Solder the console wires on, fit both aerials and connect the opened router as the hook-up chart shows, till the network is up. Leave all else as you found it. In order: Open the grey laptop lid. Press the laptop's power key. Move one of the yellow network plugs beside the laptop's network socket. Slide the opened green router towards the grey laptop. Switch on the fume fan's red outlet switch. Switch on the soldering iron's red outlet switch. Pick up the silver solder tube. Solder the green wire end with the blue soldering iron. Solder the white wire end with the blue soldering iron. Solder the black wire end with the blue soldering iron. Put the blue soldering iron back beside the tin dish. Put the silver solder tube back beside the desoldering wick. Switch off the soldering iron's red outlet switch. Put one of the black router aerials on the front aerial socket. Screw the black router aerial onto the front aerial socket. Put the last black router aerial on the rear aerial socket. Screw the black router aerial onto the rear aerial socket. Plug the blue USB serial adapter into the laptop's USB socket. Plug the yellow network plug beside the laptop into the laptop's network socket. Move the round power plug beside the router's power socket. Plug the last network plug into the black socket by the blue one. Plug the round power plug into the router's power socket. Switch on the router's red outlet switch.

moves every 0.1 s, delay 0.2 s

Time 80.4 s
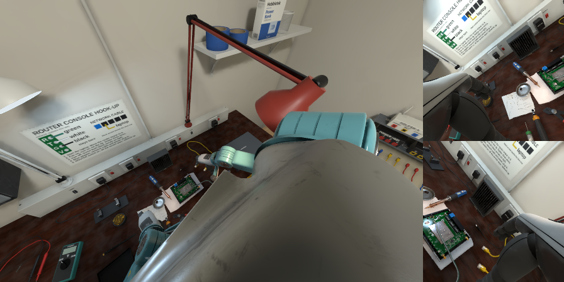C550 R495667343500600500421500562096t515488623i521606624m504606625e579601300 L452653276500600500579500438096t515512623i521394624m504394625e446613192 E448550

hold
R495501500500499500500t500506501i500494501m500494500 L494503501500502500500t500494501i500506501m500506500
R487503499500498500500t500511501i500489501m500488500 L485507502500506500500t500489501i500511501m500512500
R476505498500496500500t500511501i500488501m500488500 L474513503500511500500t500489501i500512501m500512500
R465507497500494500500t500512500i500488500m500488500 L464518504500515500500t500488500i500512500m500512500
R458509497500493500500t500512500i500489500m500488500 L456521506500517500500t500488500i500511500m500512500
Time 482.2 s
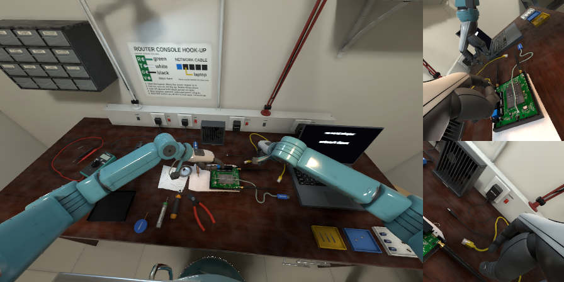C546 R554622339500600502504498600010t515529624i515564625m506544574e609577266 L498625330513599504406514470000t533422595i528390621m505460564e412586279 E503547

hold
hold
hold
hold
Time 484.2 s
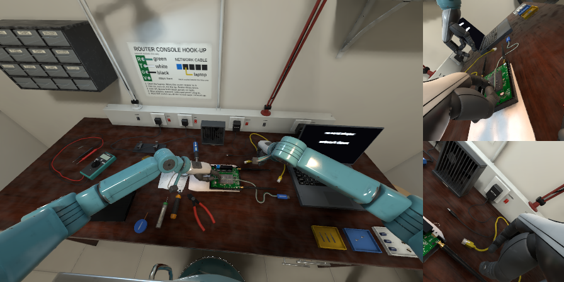C547 R554622339500600502504498600010t515529624i515564625m506544574e609577266 L495639325513599504405514471000t533422595i528390621m505460564e410590273 E503547

L500502500
hold
hold
hold
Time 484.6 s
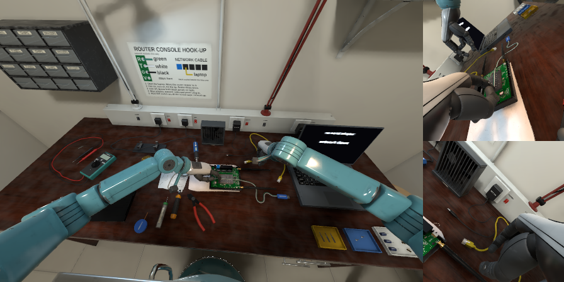C546 R554622339500600502504498600010t515529624i515564625m506544574e609577266 L495640325513599504405514471000t533422595i528390621m505460564e410591273 E503547

hold
hold
hold
hold
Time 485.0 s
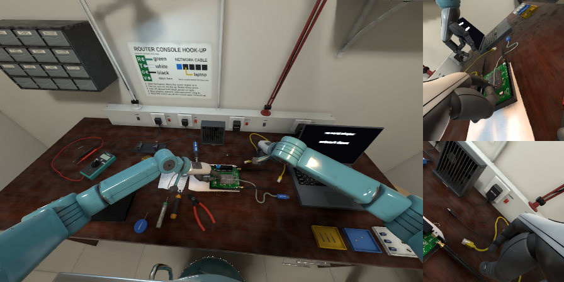C546 R554622339500600502504498600010t515529624i515564625m506544574e609577266 L495640325513599504405514471000t533422595i528390621m505460564e410591273 E503547

hold
L501500500
L502500500
hold
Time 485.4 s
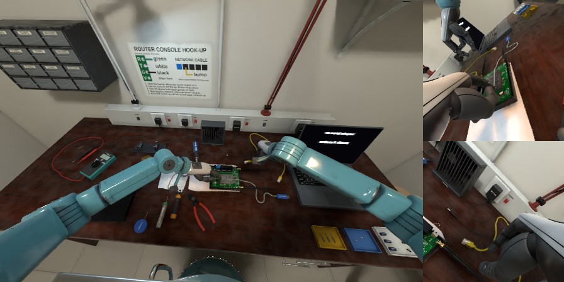C546 R554622339500600502504498600010t515529624i515564625m506544574e609577266 L495640325513599504405514471000t533422595i528390621m505460564e410591273 E503547

hold
hold
hold
hold
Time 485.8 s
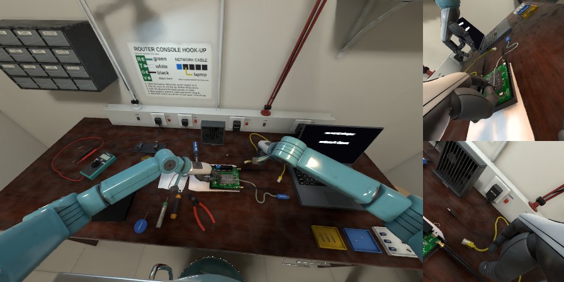C546 R554622339500600502504498600010t515529624i515564625m506544574e609577266 L495640325513599504405514471000t533422595i528390621m505460564e411591273 E503547

hold
hold
hold
hold
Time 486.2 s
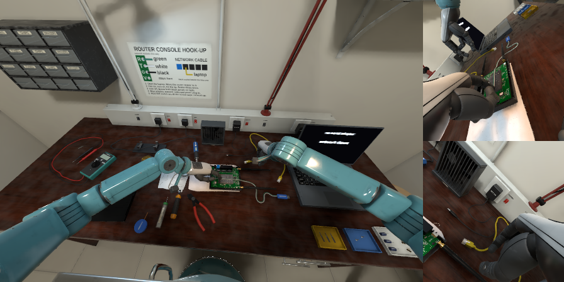C546 R554622339500600502504498600010t515529624i515564625m506544574e609577266 L495640325513599504405514471000t533422595i528390621m505460564e411591273 E503547

hold
hold
hold
hold
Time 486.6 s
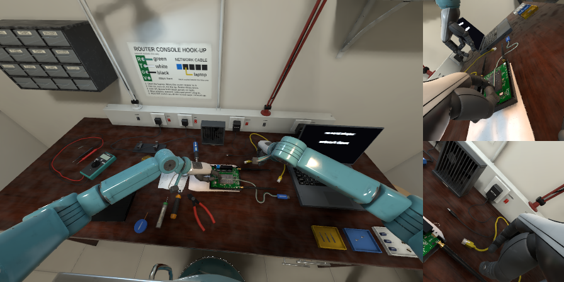C546 R554622339500600502504498600010t515529624i515564625m506544574e609577266 L495640325513599504405514471000t533422595i528390621m505460564e411591273 E503547

hold
hold
hold
hold
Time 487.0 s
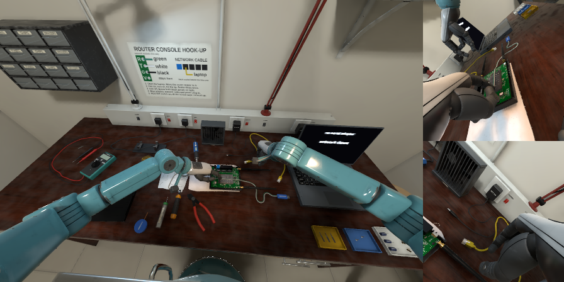C546 R554622339500600502504498600010t515529624i515564625m506544574e609577266 L495640325513599504405514471000t533422595i528390621m505460564e411591273 E503547

hold
hold
hold
hold
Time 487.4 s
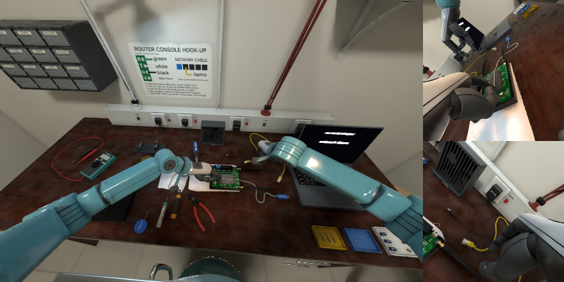C546 R554622339500600502504498600010t515529624i515564625m506544574e609577266 L495640325513599504405514471000t533422595i528390621m505460564e411591273 E503547

hold
hold
hold
hold
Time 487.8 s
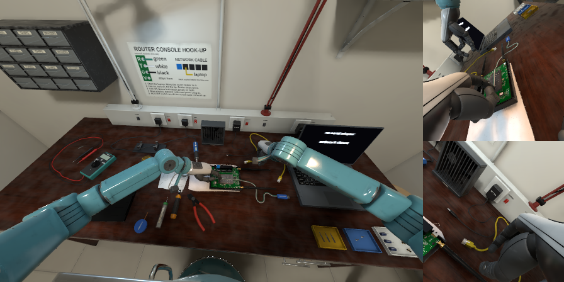C546 R554622339500600502504498600010t515529624i515564625m506544574e609577266 L495640325513599504405514471000t533422595i528390621m505460564e411591273 E503547

hold
hold
hold
hold
